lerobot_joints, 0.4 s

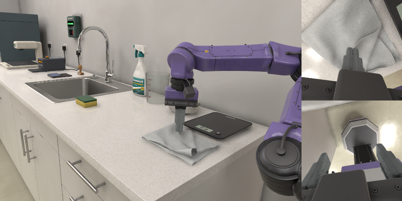R joints 132 7 95 82 84 130 -145, 353 63 1061, 0 0 -100, 0 -100 0, 94. L joints 129 2 -115 121 78 -105 -55, 81 550 963, 0 0 -100, 68 -73 0, 0. Torso joints 563. Camera -431 117 1238, 64 71 -28, 75 -66 3
{"right_j1.pos": 131.6, "right_j2.pos": 7.0, "right_j3.pos": 94.8, "right_j4.pos": 82.2, "right_j5.pos": 83.8, "right_j6.pos": 129.9, "right_j7.pos": -144.9, "right_grip.pos": 100, "left_j1.pos": 129.0, "left_j2.pos": 2.1, "left_j3.pos": -115.5, "left_j4.pos": 121.2, "left_j5.pos": 78.3, "left_j6.pos": -104.8, "left_j7.pos": -55.2, "left_grip.pos": 0, "t1.pos": 563.1}

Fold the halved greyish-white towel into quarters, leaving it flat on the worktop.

{"right_j1.pos": 131.5, "right_j2.pos": 7.0, "right_j3.pos": 94.8, "right_j4.pos": 82.2, "right_j5.pos": 83.8, "right_j6.pos": 129.9, "right_j7.pos": -144.9, "right_grip.pos": 100, "left_j1.pos": 128.9, "left_j2.pos": -5.6, "left_j3.pos": -115.6, "left_j4.pos": 122.1, "left_j5.pos": 77.4, "left_j6.pos": -110.7, "left_j7.pos": -47.1, "left_grip.pos": 0, "t1.pos": 563.3}
